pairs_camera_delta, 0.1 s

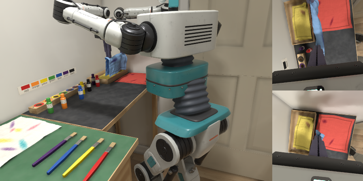R -97 -275 1342, 3 82 57, 91 20 -35, 2. L -170 -213 1184, 4 81 58, 91 20 -35, 2. Base. Camera 397, -5 -94 -34

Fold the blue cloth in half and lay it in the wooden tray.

R: position x=-5 y=-11 z=+29 rotation rx=+1.7 ry=-1.3 rz=+3.2 grip=+1 | L: position x=-6 y=-11 z=+29 rotation rx=+1.7 ry=-1.7 rz=+3.0 grip=+2 | base forward=+0 left=+0 turn_left=+0.0
